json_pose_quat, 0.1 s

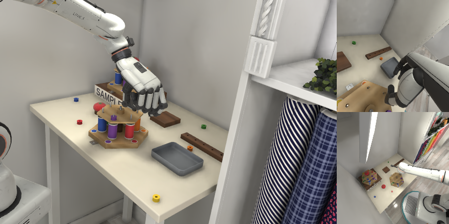R 502 -214 123, 2 2 -100, -5 -100 -2, 24, tips 24 35 155, 24 98 156, 9 62 106, -14 58 93, -30 55 84. Camera -412 -619 587, 86 30 -41, 37 -92 12
{"arm": {"position": [0.502, -0.214, 0.123], "rotation": [0.012, -1.000, 0.027, -0.011], "gripper": 0.024, "thumb": [0.024, 0.035, 0.155], "index": [0.024, 0.098, 0.156], "middle": [0.009, 0.062, 0.106], "ring": [-0.014, 0.058, 0.093], "little": [-0.030, 0.055, 0.084]}}

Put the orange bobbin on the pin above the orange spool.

{"arm": {"position": [0.520, -0.258, 0.100], "rotation": [0.005, -0.998, 0.057, -0.011], "thumb": [0.023, 0.034, 0.155], "ring": [-0.014, 0.057, 0.093]}}
